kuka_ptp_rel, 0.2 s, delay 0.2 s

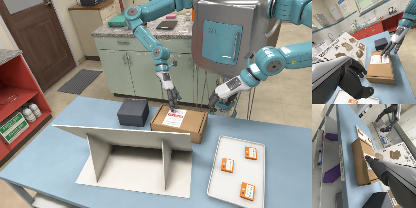R joints 83 40 -110 112 36 -39 33, 447 -87 60, 22 -10 -97, 47 88 1, 29, tips 56 104 74, 27 143 97, 4 154 102. L joints 84 65 -90 114 84 -44 22, 453 202 174, -14 -22 -97, -85 52 0, 40, tips 15 -19 124, 22 -74 125, 4 -74 125. Torso joints 382. Base. Camera 1012 478 676, -52 -59 -62, -69 72 -11

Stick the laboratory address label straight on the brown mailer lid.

R: PTP_REL {A1 -0.70, A2 -0.32, A3 -0.10, A4 -0.78, A5 -0.70, A6 0.45, A7 0.21}
R: GRIP(29.7)
L: PTP_REL {A1 -0.13, A2 -0.06, A3 -0.07, A4 -0.15, A5 -0.01, A6 0.14, A7 -0.11}
L: GRIP(40.0)
SET_torso({t1 0.9})
